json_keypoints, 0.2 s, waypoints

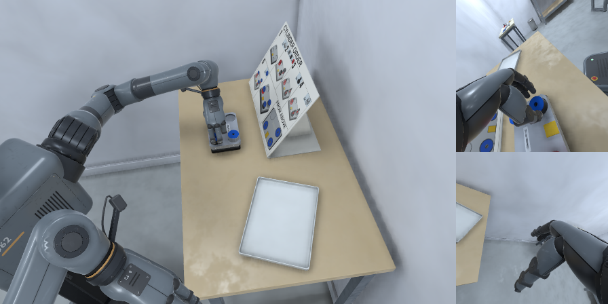R 505 -3 309, 0 0 -100, 100 0 0, 96, tips 17 -13 122, 29 106 123, 6 107 125, -18 107 121. L 275 552 69, 0 0 -100, -64 77 0, 40, tips 17 -19 123, 26 -75 125, 6 -75 124, -13 -40 67. Base. Camera 725 -72 915, -34 53 -78, 89 45 -9
{"right": {"points": [504.9, -3.1, 429.1, 446.9, -2.9, 309.1, 562.9, -3.0, 309.1], "thumb": [16.9, -12.7, 121.9], "index": [29.1, 106.0, 123.5], "middle": [5.6, 107.0, 124.6], "ring": [-18.0, 106.8, 121.1]}, "left": {"points": [274.5, 552.4, 188.7, 255.4, 575.1, 68.6, 293.6, 529.0, 68.8], "thumb": [16.9, -18.8, 123.3], "index": [26.1, -75.4, 124.5], "middle": [5.6, -74.9, 124.3], "ring": [-13.1, -40.4, 66.6]}, "base": [0.0, 0.0, 0.000]}

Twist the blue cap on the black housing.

{"right": {"points": [505.9, -3.4, 428.6, 447.9, -3.3, 308.6, 563.9, -3.4, 308.5]}, "left": {"points": [274.6, 553.0, 186.2, 254.8, 575.1, 66.1, 293.6, 529.0, 66.4], "thumb": [17.0, -18.0, 123.3], "index": [26.2, -75.6, 124.6], "middle": [5.6, -74.8, 124.5], "ring": [-13.1, -40.4, 66.0]}, "base": [0.1, 0.2, 0.000]}
